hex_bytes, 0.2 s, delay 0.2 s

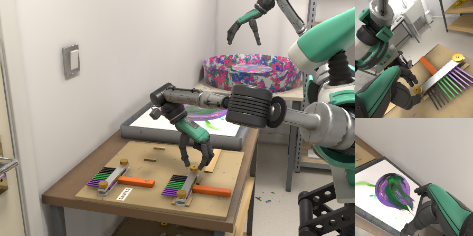R 271 244 1681, 0 100 0, -96 0 26, 96, tips 15 -12 123, 21 106 124, 4 106 125, -13 107 122, -28 104 102. L 49 516 1103, -1 100 -1, -93 0 36, 26, tips 16 -26 124, 24 -67 125, 6 -67 125, -10 -43 57, -22 -41 51. Base. Camera 577, 0 32 95, 100 0 0

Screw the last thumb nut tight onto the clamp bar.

8008008008008008000008008008008008008008008008008008008008008008008047FF80780080F26EAA08008008008008008008008008008008008007F57F27F8800800800
